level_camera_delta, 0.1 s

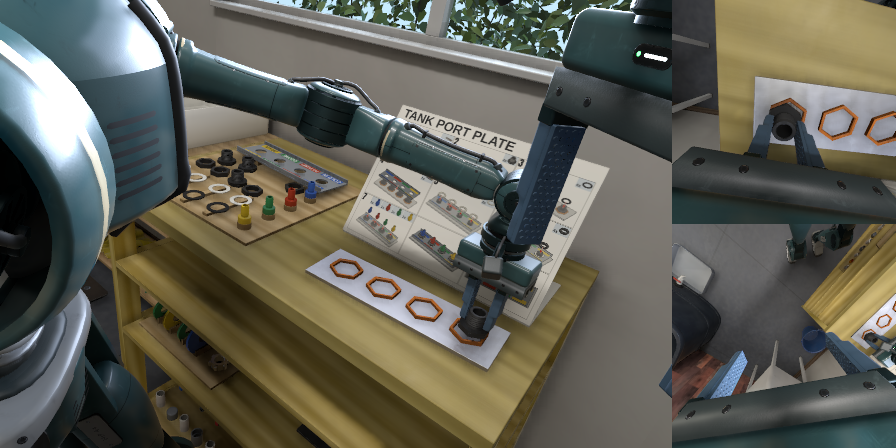R 148 116 193, 0 100 0, -21 0 98, 110. L 284 431 575, 0 100 0, -74 0 67, 30. Base. Camera 1341, 6 46 88, 99 -13 0

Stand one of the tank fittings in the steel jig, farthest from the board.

R500500500 L497509505500500500492 B500500500
